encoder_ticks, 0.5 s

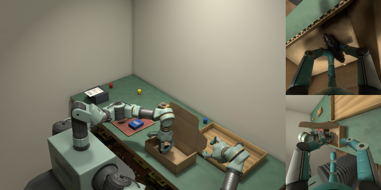R joints 65 57 -30 93 -103 99 -47, 548 -279 1041, 35 74 -58, -47 -39 -79, 44, tips 0 -31 147, 26 15 147, -26 15 147. L joints 81 13 -78 78 -143 121 112, 553 34 823, 0 0 -100, 1 100 0, 19, tips 0 26 147, 6 -11 141, -5 -11 140. Torso joints 257. Base. Camera -423 -902 2016, 56 65 -52, 77 -64 2
2784,2695,1710,3106,879,3177,1514,44,0,-31,147,26,15,147,-26,15,147,2965,2196,1165,2939,426,3423,3319,19,0,26,147,6,-11,141,-5,-11,140,257,0,0,2048

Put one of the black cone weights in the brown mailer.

2784,2694,1709,3105,879,3177,1514,45,0,-31,147,26,15,147,-26,15,147,2962,2196,1164,2935,425,3419,3318,49,0,31,147,30,-17,147,-30,-18,147,257,0,0,2048
